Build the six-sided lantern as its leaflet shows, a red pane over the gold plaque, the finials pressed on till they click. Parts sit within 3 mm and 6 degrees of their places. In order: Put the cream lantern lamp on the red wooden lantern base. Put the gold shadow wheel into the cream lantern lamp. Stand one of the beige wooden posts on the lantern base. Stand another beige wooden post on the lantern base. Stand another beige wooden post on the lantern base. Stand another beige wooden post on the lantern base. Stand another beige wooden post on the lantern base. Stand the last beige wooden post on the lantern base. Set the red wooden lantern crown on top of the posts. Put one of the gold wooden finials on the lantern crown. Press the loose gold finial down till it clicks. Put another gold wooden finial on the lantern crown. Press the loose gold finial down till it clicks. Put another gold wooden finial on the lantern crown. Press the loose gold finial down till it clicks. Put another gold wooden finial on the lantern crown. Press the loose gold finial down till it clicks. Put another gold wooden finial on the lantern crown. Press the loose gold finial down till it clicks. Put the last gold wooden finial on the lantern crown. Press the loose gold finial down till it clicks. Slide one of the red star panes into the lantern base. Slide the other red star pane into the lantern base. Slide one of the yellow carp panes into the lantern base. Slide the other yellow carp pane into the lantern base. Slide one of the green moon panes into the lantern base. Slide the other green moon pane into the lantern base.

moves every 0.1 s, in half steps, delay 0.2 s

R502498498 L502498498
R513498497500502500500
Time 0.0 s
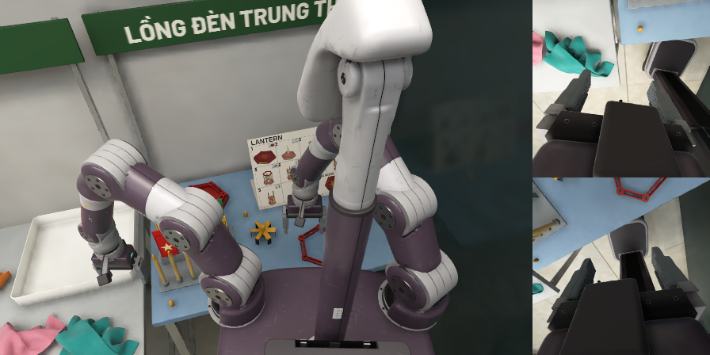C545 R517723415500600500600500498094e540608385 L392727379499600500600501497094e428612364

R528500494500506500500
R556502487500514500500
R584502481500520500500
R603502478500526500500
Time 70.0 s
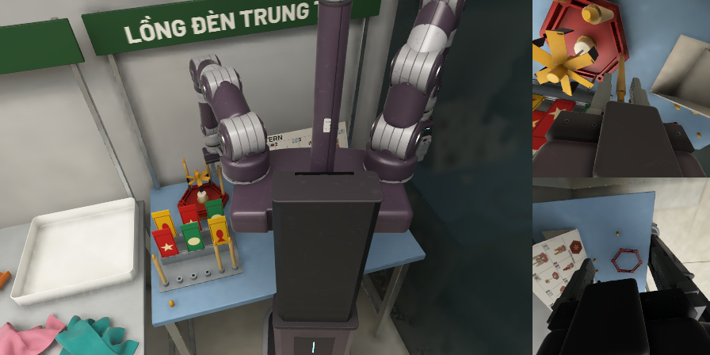C545 R604697473500600500536500407094e593573454 L439757517500600500595500532032e448633496

L500444498
L499436496
L496446489500498500500
L493464476500494500504
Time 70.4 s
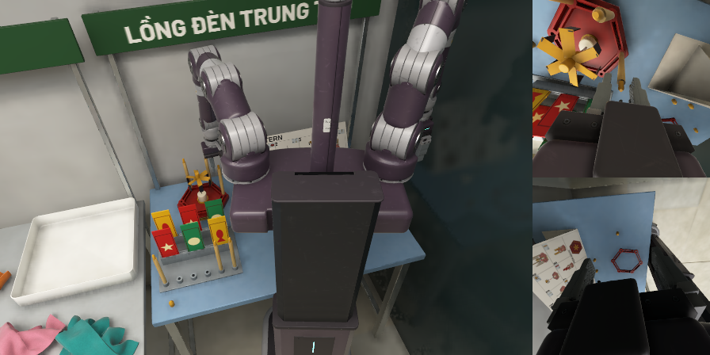C545 R604697473500600500536500407094e593573454 L439748517500600501595500532032e449626495

L482478449498488500500
L471486423498480500500
L465492405500474500500
L462494398500470500500
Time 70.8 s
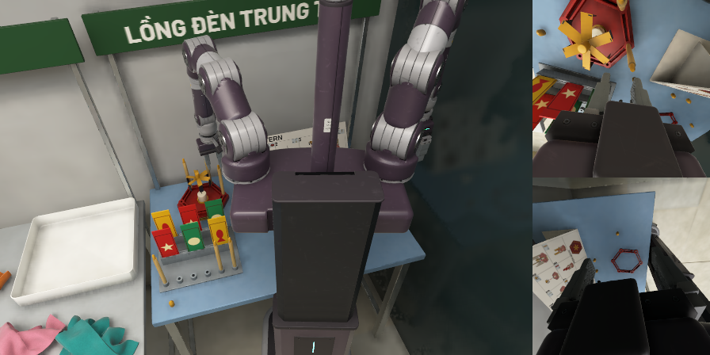C545 R604697473500600500536500407094e593573454 L436741509500600500593500538036e447617491

L462494396498466500500
Re500500502 L462494396498464500500e450490435
Re499500504 L462494396500462500500e457494420
Re499500504 L462494396500460500500e465494411
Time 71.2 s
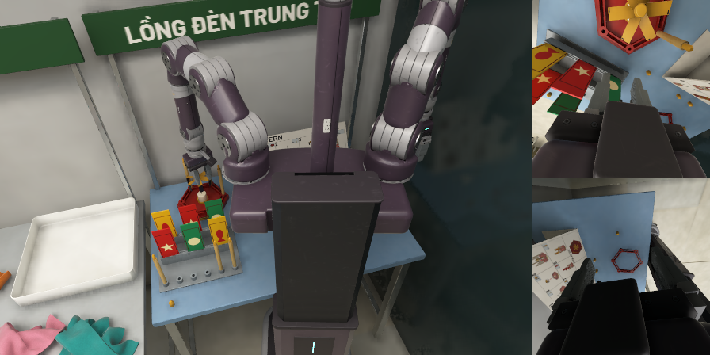C545 R604696473500600500536500407094e593573454 L426739485500600500579500561036e433613477

Re500500502 L462492398500456500500e470494408
Re500500502 L462492398500456500500e472494406
L462494398500454500500e470496410
L462496400500452498500e467498411
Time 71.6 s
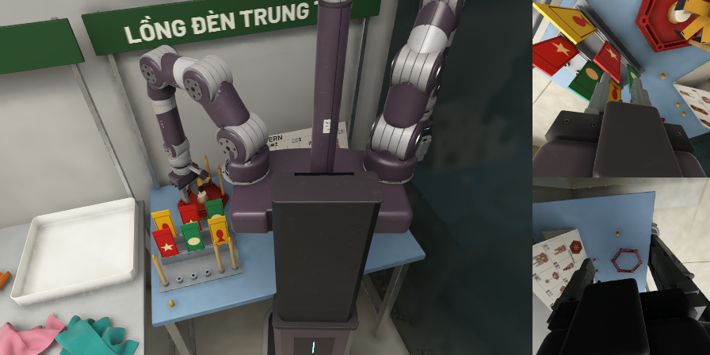C545 R604696473500600500536500407094e593573454 L418738462499600500556500583036e426612458

Re500500502 L459500402500454498500e476504407
L457504401500454500500e478508408
L457508401500454500500e471512412
Re498502498 L457514401500458500500
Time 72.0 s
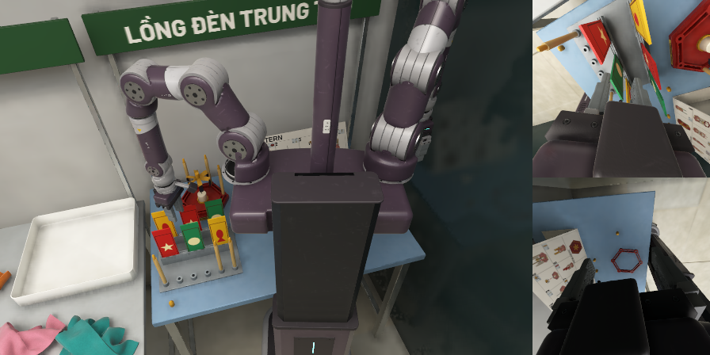C545 R604696473500600500536500407094e593573455 L409738440500600500524500597036e420612438

L459518404500462502500
L461520410498466502500
L468520426498472502500
L476522446498480502500
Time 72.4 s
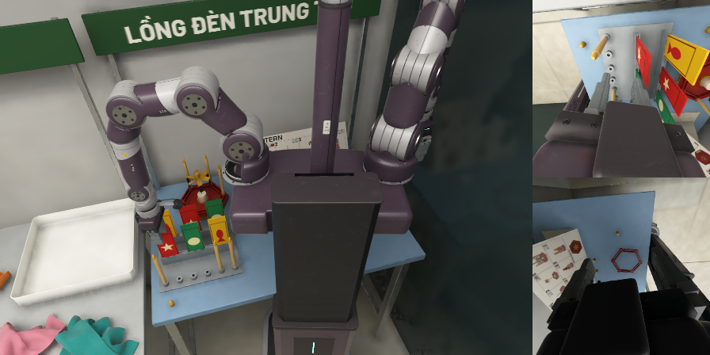C545 R604696473500600500536500407094e593573454 L400742420500600501495499600036e415617421

L486532470498490502500
L496544489
L500554498
L500558502
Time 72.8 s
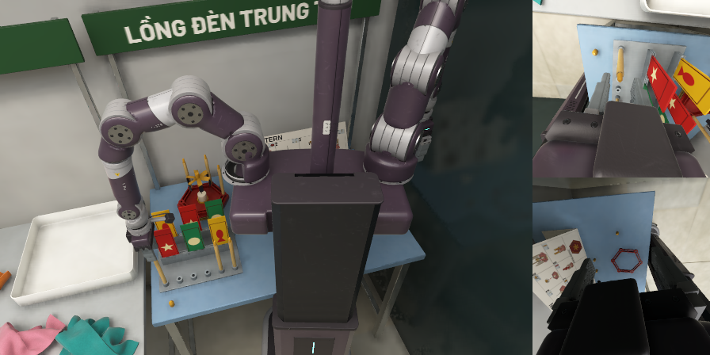C545 R604696472500600500536500407094e593573454 L397750412500600500486500599036e412624415

L500546502
L502528500500500500464
L502512498
hold
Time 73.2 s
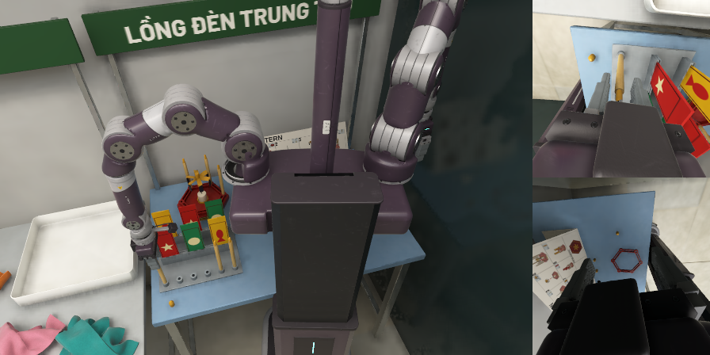C545 R604696473500600500536500407094e593573454 L396760412501600500486500599034e410634415

L502500500
hold
hold
L500486500
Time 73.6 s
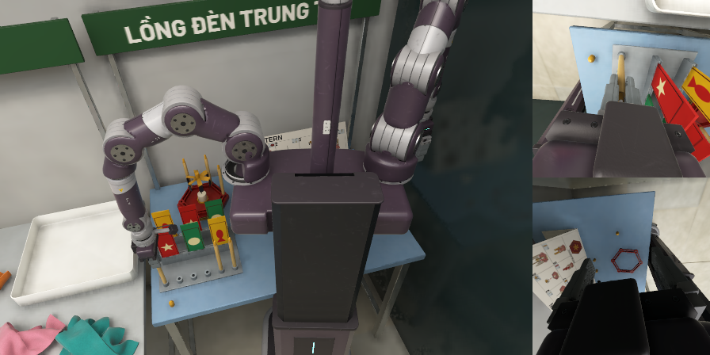C545 R604696473500600500536500407094e593573454 L397760412500600500486500599013e410634415

L500472502
L492464511500504500500
L481462523500510502500
L465458542500520500500
